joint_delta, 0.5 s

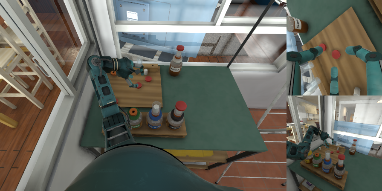R joints -15 39 80 -72 -97 -119, 605 -43 158, 14 -49 -86, -27 82 -51, 60, tips 0 -38 152, 33 19 152, -33 19 152. Torso joints 610. Base. Head -8 55. Camera 101 -10 714, 57 -8 -82, -14 -99 0

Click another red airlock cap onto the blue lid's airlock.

R529536256547652666499t500500500i499500500m501500500 B500500500 E501500
